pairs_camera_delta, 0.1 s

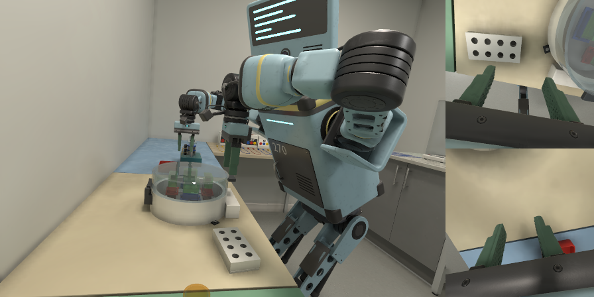R -171 1 1055, -10 98 17, -98 -7 -19, 41. L 20 49 632, -11 98 17, -17 -19 97, 68. Base. Camera 366, 10 -98 -17

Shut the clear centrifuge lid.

done
